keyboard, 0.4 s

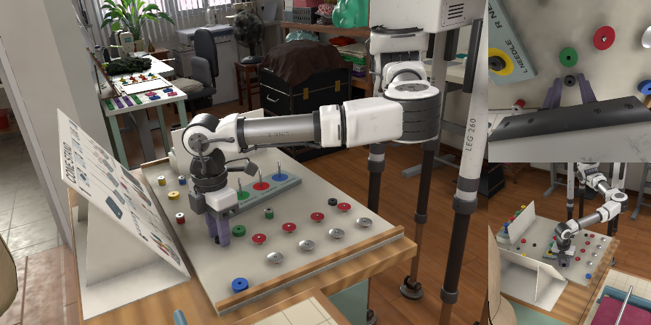R -99 474 647, 0 100 0, 58 0 -82, 32. Base. Camera 501, -4 44 90, 99 10 0

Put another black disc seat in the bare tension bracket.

> f1 x32
